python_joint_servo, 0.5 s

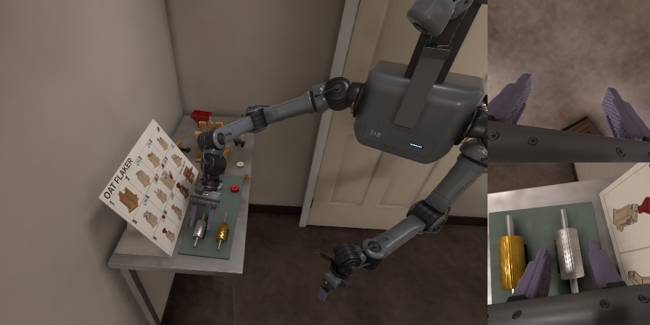R joints 43 56 -29 79 -65 -21 -124, 642 -450 899, 59 14 -80, 45 -88 17, 48. L joints 14 -9 -25 76 -23 -90 121, 460 -9 656, 2 -4 -100, -95 30 -3, 94. Torso joints 352. Base. Camera 1031 -9 1623, -65 -44 -63, -56 83 0
right.servo_j([0.758, 0.984, -0.504, 1.382, -1.130, -0.365, -2.166])
right.gripper.move(0.048)
left.servo_j([0.248, -0.151, -0.429, 1.325, -0.401, -1.577, 2.117])
left.gripper.move(0.094)
torso.move(0.352)
base.move(0.000, 0.000, 0.000)

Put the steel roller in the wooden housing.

right.servo_j([0.763, 0.955, -0.526, 1.338, -1.093, -0.372, -2.203])
right.gripper.move(0.018)
left.servo_j([0.249, -0.151, -0.429, 1.324, -0.401, -1.576, 2.117])
